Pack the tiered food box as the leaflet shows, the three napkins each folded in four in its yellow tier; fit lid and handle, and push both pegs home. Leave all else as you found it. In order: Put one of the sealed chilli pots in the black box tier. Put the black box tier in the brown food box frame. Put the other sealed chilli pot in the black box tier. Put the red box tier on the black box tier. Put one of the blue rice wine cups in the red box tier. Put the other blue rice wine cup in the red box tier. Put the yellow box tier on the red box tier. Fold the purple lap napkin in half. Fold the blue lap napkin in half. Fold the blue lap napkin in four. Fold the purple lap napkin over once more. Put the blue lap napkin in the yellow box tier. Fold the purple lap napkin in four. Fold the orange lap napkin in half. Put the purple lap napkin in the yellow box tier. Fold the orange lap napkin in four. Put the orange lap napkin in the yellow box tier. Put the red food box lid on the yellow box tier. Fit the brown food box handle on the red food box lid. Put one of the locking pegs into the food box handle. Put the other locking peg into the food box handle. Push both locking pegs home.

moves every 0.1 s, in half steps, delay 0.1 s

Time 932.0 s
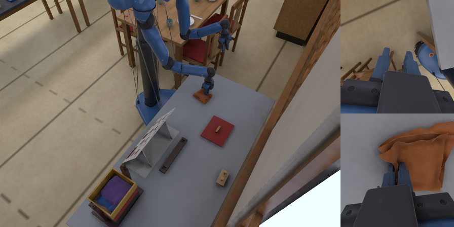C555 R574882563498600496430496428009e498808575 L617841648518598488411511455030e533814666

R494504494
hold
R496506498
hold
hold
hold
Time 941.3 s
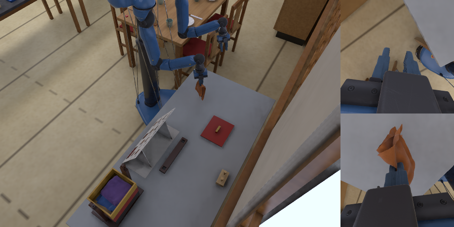C555 R559839551516598491401516497003e477810575 L612835640518594473403513480030e528811667

R489478490499520491500 L485490477492522496500
R487478492499520491500 L485490477491524497500
R487478492500522488500 L484492479489524495500
R487476492500522488500 L484492479491522494500
R485476491501520490500 L483490478491522494500
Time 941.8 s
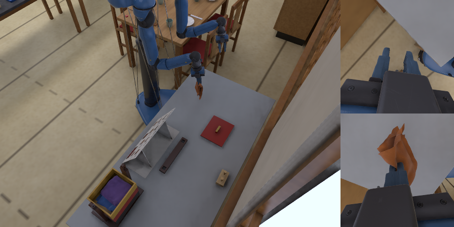C555 R556833549524596486405526516003e472811576 L607833634516591461401517500030e526811668

R483476489501520490500 L483490478489524495500
R483476489500522488500 L484492479491524497500
R483476489500522488500 L484492479492522496500
R483474489502520489500 L484490479491522494500
R482474490502520489500 L484490479489524495500
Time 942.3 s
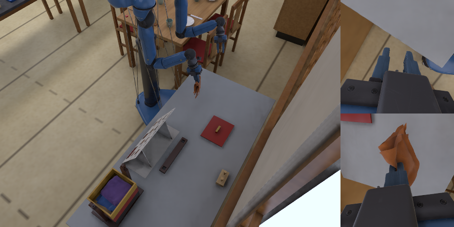C555 R551826546530593481413535535003e467811578 L603830628510586451405523520030e524811668

R482476490501520487500 L484490479491524497500
R485476491500518488500 L484492479492520496500
R486480493501516490500 L486492483492518496500
R488484493500514493500 L490494488493516497500
R491488494501510494500 L492496491494512499500
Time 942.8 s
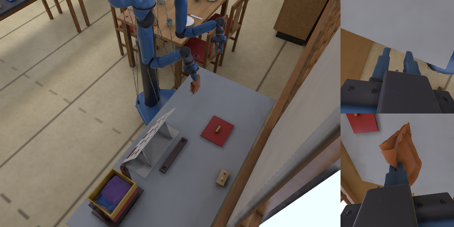C555 R547821544536590477423543548003e463811579 L599828623504582443411528535030e524811668

R496492498 L496498493
R499498498500502500500
hold
R500500500
hold
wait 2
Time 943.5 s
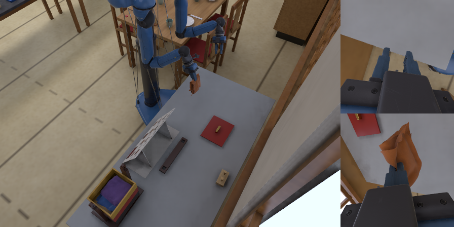C555 R546819543536590476426544551003e462811579 L598828622502581442412529538030e524811668

B499498500
B494493500
B488486501
B482480501
L490494499501500497500 B477474501
B472469501
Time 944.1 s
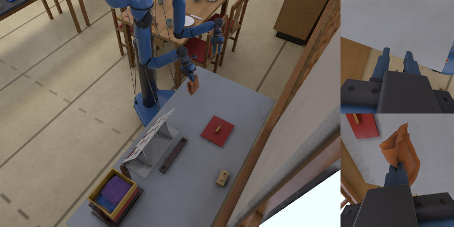C555 R541820542536590476425543550003e455811577 L592829621501581442412529538030e517811666

B470466502
B469464502
B470464502
B471466502
L502500499 B473470501
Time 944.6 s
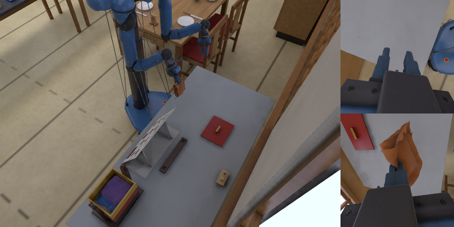C555 R513819535537590476425544550003e427811569 L565828614503581442412530537030e488811659

B476474501
B482479501
B488485501
B494493500
B498497500
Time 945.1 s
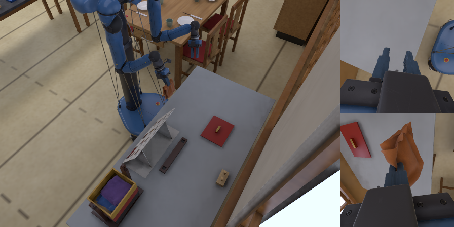C555 R498819531537590476425544550003e414811566 L549828611503581442412530537030e475811655

B500496500
B500492500
B500488500
B499484500
B499479500
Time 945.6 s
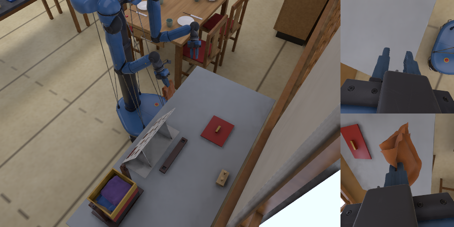C555 R498819529536590476425544549003e412811563 L549828609503581442412529537030e473811653

B499475500
B500472500
B500469500
B500465500
B499462500
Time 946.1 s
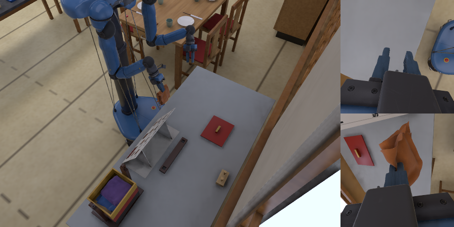C555 R488819515537590476425544550003e402811548 L539828595503581442412529537030e463811637

B499459500
B499455500
B499452500
B498450500
B499448500
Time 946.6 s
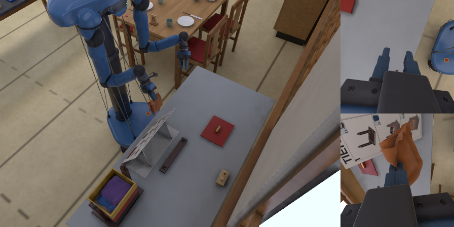C555 R474819495537590476425544550003e387811527 L525828574503581442412530537030e448811617

B499446500
B499444499
B498443499
B499441500
B499440500
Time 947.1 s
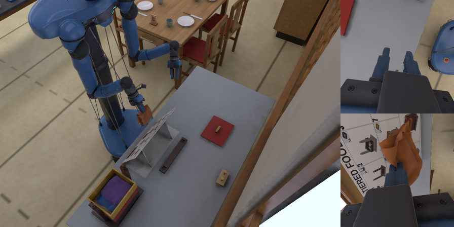C555 R456819469537590476425544550003e369811502 L507828549503581442412530537030e430811591

B499439500
B498439500
B498438500
B499438500
B499439500
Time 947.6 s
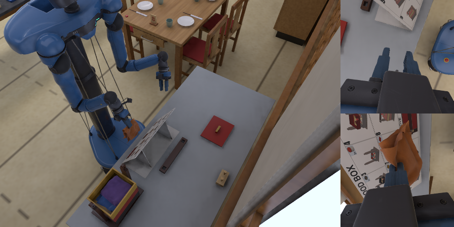C555 R436819441537590476425544550003e350811473 L487828521503581442412530537030e411811562

B499439500
B499440500
B499441500
B498442499
B498444499
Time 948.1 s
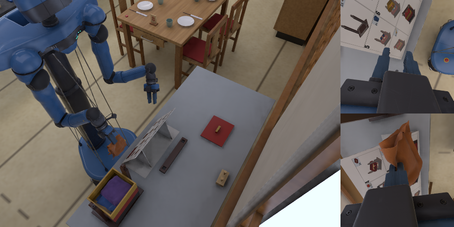C555 R417819413537590476425544550003e331811446 L468828493503581442412530537030e392811535

B499447500
B499448500
B499450500
B499453500
B499456500
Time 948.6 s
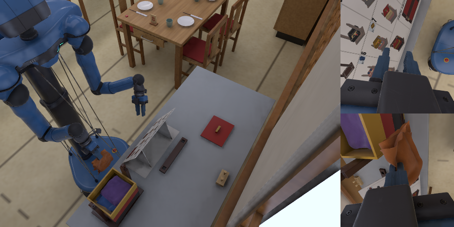C555 R402819392537590476425544550003e317811427 L453828471503581442412530537030e378811516

B499458500
B499462500
B499465500
B499469500
B500472500
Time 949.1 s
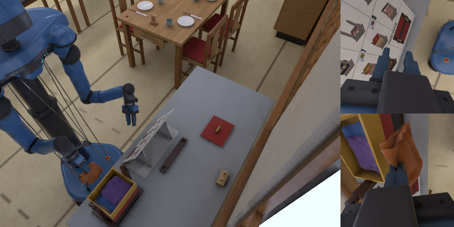C555 R388819372537590476425544550003e303811406 L439828451503581442412530537030e364811495

B500476500
B500480500
B499484500
B499488500
B500492500
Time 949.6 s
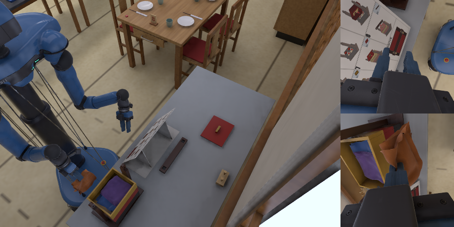C555 R381819362537590476425544550003e297811397 L432828441503581442412530537030e358811486

B500496500
hold
hold
hold
hold
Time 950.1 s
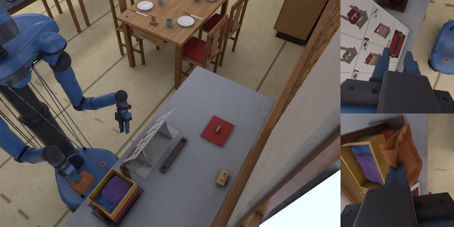C555 R380819361537590476425544550003e296811396 L432828441503581442412530537030e357811485

hold
hold
hold
R506492501
R511484502499500498500
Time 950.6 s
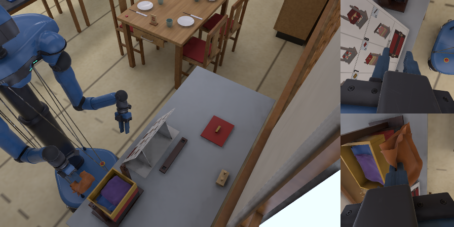C555 R380819361537590476425544550003e296811396 L432828440503581442412530537030e357811485

R516478502498500497500
R520472501497500495500
R524466504497500495500
R525464503497500495500
R529466498
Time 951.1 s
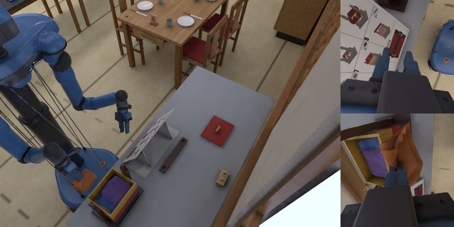C555 R386812362540588474427548549003e304811394 L432828441503581442412530537030e357811485

R533472496498500497500
R537478491
R538484485
R539488482
R539490482501500502500
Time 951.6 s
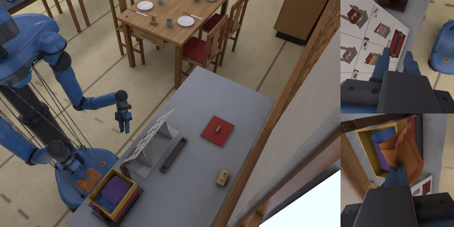C555 R394806359541587473428550548003e314810391 L432828441503581442412530537030e357811485

R536490482
R536490482
R539492482
R539490482501500502500
R539490482
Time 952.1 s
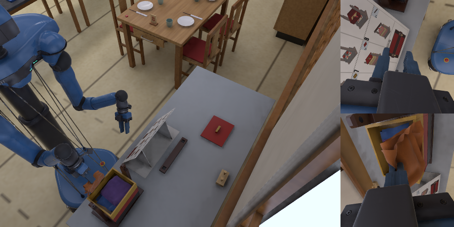C555 R406803354540588473427548548003e328806386 L432828441503581442412530537030e357811485

R539490482
R537490481
R537492481501500502500
R535494480
R536496479503500501500
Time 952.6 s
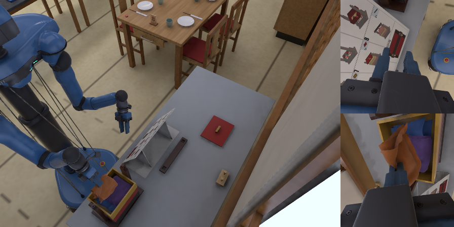C555 R417801348539589474426546549003e338801382 L432828441503581442412530537030e357811485

R536498479503500501500
R535498477501500502500
R535500477501500502500
R535498477501500502500
R535498477501500502500
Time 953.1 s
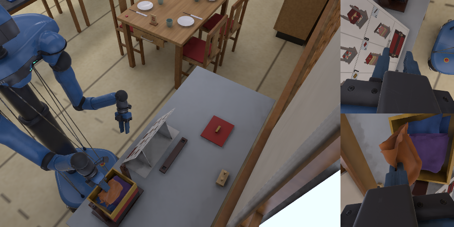C555 R426801342537590476425544549003e345797379 L432828441503581442412530537030e357811485

R535498477501500502500
R535498477501500502500
R535498477501500502500
R535500477501500502500
R535498477501500502500
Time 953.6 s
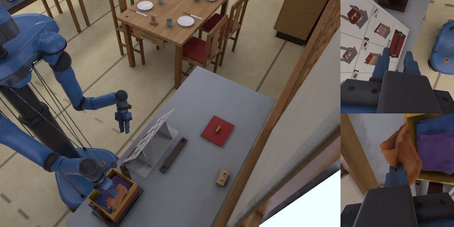C555 R436801336535591477424542550003e353790374 L432828441503581442412530537030e357811485

R535498477501500502500
R535498477501500502500
R535498477501500502500
R535500477501500502500
R532510479
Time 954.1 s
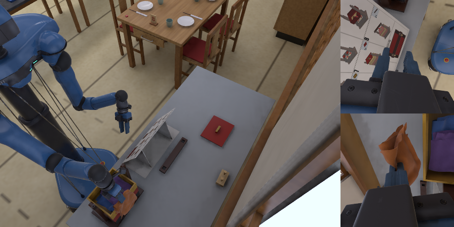C555 R447801328532592479423539550003e362780369 L432828441503581442412530537030e357811485

R527520483
R517530489
R507538496500500496500
R498540501
R492538505498500497500
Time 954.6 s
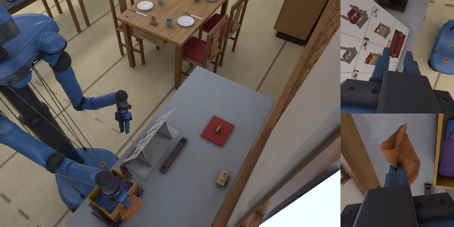C555 R452808325533592479423539550003e363778368 L432828441503581442412530537030e357811485

R481532512
R471524518
R466518522
R465514523
R465514523
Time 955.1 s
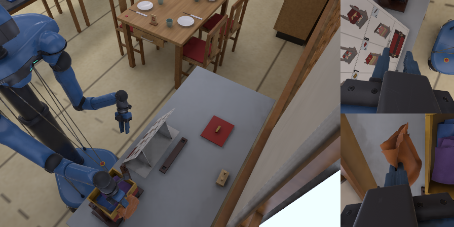C555 R445816329534591478424541550003e354788372 L432828441503581442412530537030e357811485

R465512523
R468510521
R471510518
R475508513
R482506509
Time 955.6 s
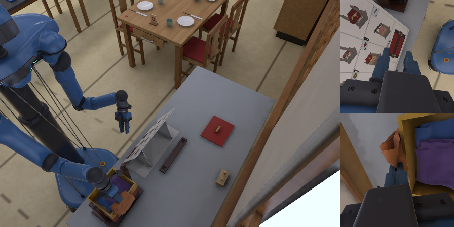C555 R437819335534591478424541550003e347795376 L432828441503581442412530537030e357811485

R492504505
hold
hold
R497500502
R493500504
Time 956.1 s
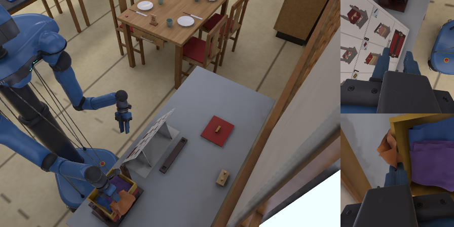C555 R435820336534591478424541550003e346796377 L432828441503581442412530537030e357811485

R490502506
R488502508
R485504510
R486504511
R486504511
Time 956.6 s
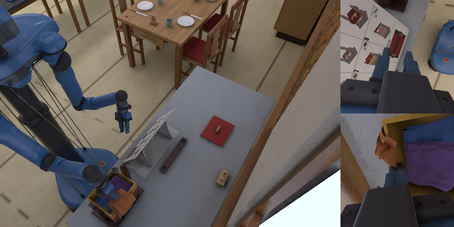C555 R432821338534591478424541550003e343797378 L432828441503581442412530537030e357811485

R485504510
R483506511
R483504511500502500500
R485504510
R485506510
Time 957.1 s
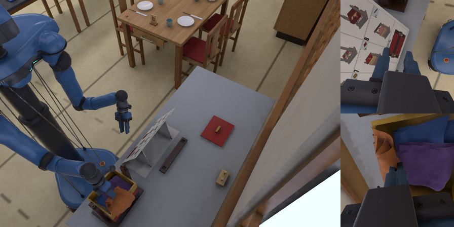C555 R427822342534591477424541551003e339801381 L432828441503581442412530537030e357811485

R485506510
R485506510
R485504510
R485506510
R483506511
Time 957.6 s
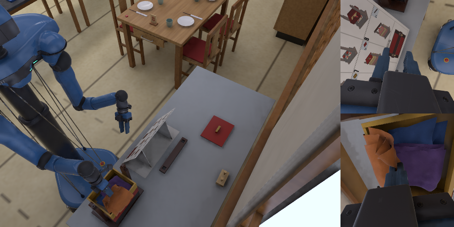C555 R424824344534591477424541551003e335802382 L432828441503581442412530537030e357811485

R485506510
R487506509
R488504508
R490504506
R492504505
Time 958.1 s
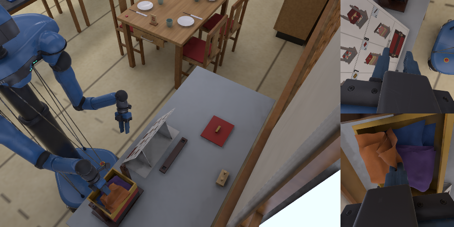C555 R420825347534591478424541551003e331804384 L432828441503581442412530537030e357811485

hold
hold
hold
hold
hold
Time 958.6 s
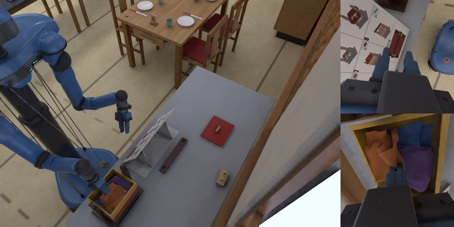C555 R419826347534591478424541551003e330805384 L432828441503581442412530537030e357811485

hold
hold
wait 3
R498500501501500502500
R495502503
R493506504
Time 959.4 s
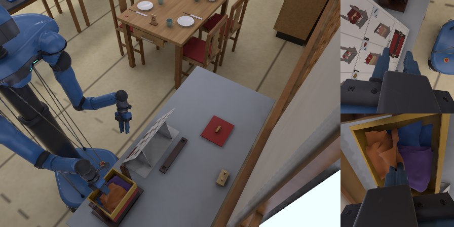C555 R419826347534592478424540551003e330805384 L432828441503581442412530537030e357811485

R492508505501500502500
R490508506
R488510508501500502500
R490510506502500503500
R490510506
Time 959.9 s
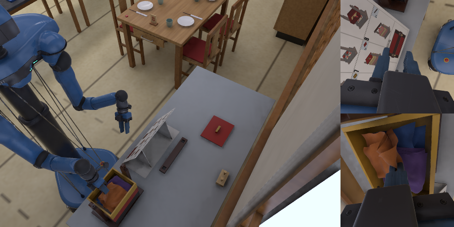C555 R416829349532592479423538551003e328806385 L432828441503581442412530537030e357811485

R490510506502500503500
R492510505
R493510504501500502500
R495510503502500503500
R497508502
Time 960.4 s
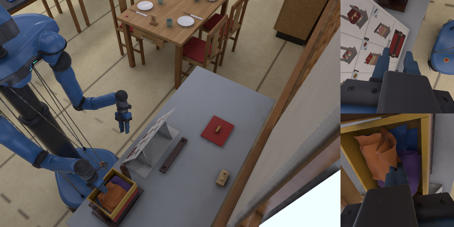C555 R414831350530593480422536551003e326806386 L432828441503581442412530537030e357811485

R497506502501500502500
R497506502
R498504501501500502500
hold
hold
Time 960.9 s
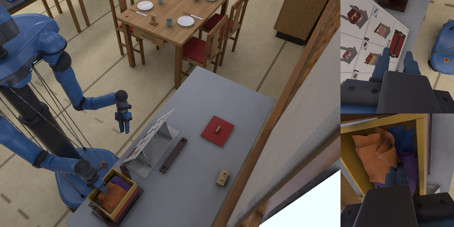C555 R414833351528594481421534552003e326806386 L432828441503581442412530537030e357811485

R498500501500500500509
R498500501500500500510
R498500501500500500505
R496500500501500502500
R496500500501500502497
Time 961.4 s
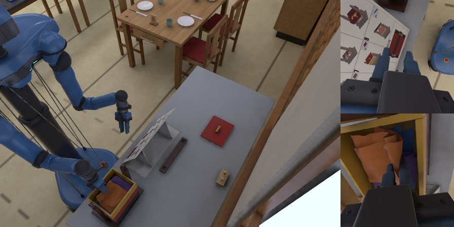C555 R413833351528594482421533552013e326806386 L432828441503581442412530537030e357811485

R497500502501500502500
R495498503502500503507
R493496504503500505509
R495496503
R495494503501500502500
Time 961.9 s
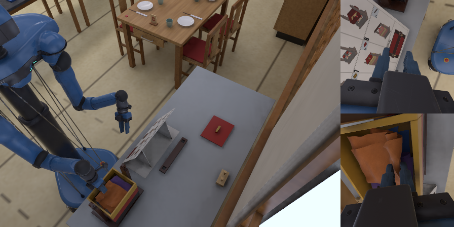C555 R412833352525595484420530552014e327806386 L432828441503581442412530537030e357811485

R495492503
R495490503
R495490503
R497490502
R497490502
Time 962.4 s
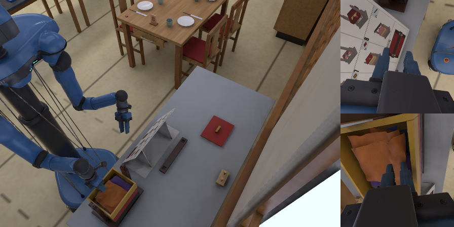C555 R411831353525596484420529552014e327806386 L432828441503581442412530537030e357811485

R495488503
R495488503499500498500
R495486503498500497500
R493484504498500497500
R493484504498500497500
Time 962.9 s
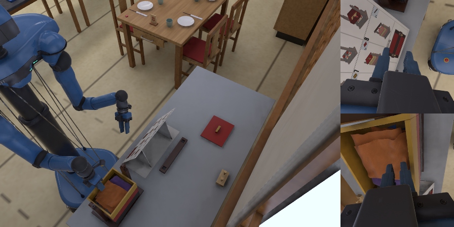C555 R409827353526595483420531552014e326806386 L432828441503581442412530537030e357811485

R493484504498500497500
R495484503498500497503
R495478503497500495500
R495474503496500493500
R497472502496500493500
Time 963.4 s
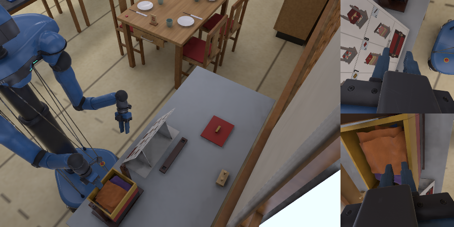C555 R408821355531593480422537551017e324807387 L432828441503581442412530537030e357811485

R497470502496500493500
R497472502496500493500
R497476502497500495500
R498480501498500497500
R498486501498500497500
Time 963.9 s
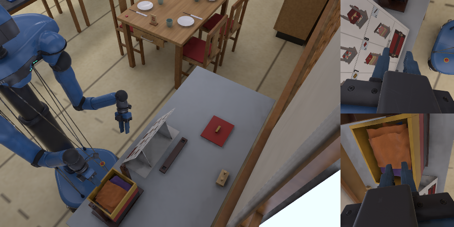C555 R407815355535591477424542550017e324807388 L432828441503581442412530537030e357811485

R498492501
hold
hold
hold
R489498505497498499503 L502500506500498500500
R476496511494494499506 L503500512500496500500
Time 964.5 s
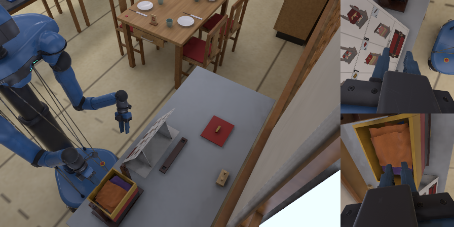C555 R407813355537590476425544549017e323807388 L432828441503581442412530537030e357811485

R465494516494490499500 L502500518503494501500
R455492519493488500511 L502500522503492501503
R451494527490484499500 L506502525503492501500
R451498531490480499506 L507502526503490501500
R462502534491476501500 L507502529503490501500
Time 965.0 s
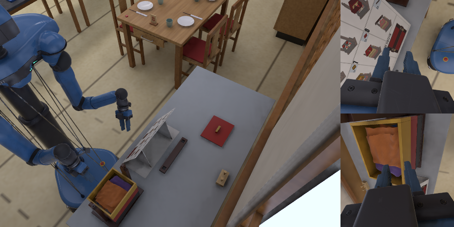C555 R395812361541588474420548536033e310810393 L433828446506582444409528532031e356811485

R473506536489472502504 L507502529504490500500
R483510537491472504500 L508504531504490500500
R491512537493472504503 L507502529503490501500
R496514534493470504500 L508502528503490501500
R497514535493470504503 L508502528504490502503
